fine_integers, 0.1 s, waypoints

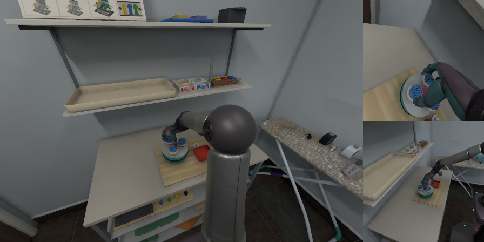R 583 -12 194, 0 0 -100, 88 48 0, 68, tips 15 6 124, 23 88 126, 6 89 125, -10 40 66, -21 39 60. Base. Camera 25 123 741, 77 -29 -57, -35 -94 0
58279,-1238,19445,16075,26965,8,6754,1505,564,12449,2340,8776,12568,635,8859,12513,-971,4025,6622,-2146,3888,5996,0,0,0

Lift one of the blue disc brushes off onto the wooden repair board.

58793,-3147,12986,16244,26917,-75,6783,1520,477,12441,2336,8796,12567,627,8827,12439,-973,4026,6670,-2122,3891,6030,-75,-6,2
